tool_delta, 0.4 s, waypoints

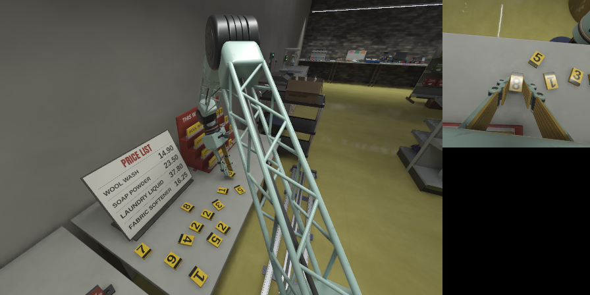R 38 636 779, 35 91 -21, -52 0 -85, 37. Base. Head -23 32. Camera 689, 0 53 85, 100 0 0

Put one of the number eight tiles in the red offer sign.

R500400436498451497498 B500500500
